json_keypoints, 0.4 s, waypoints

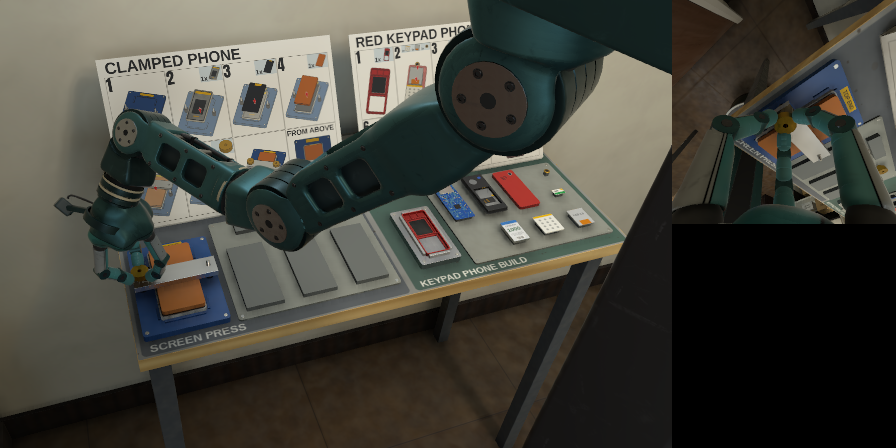R 555 137 46, 0 -10 -99, 3 -99 10, 22, tips 0 -18 152, 18 10 152, -17 10 153. Base. Camera -151 439 818, 51 -54 -67, -68 -73 7
{"arm": {"points": [554.8, 149.5, 165.3, 554.0, 158.1, 43.8, 555.2, 116.3, 48.1], "thumb": [0.0, -17.6, 151.5], "index": [17.5, 10.1, 152.0], "middle": [-17.4, 10.1, 152.8]}, "base": [0.0, 0.0, 0.000]}

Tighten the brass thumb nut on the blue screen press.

{"arm": {"points": [566.8, 143.7, 166.2, 569.5, 144.8, 45.5, 547.4, 128.8, 48.0], "thumb": [0.0, -10.1, 148.3], "index": [5.4, 2.6, 145.8], "middle": [-2.5, 1.7, 145.2]}}
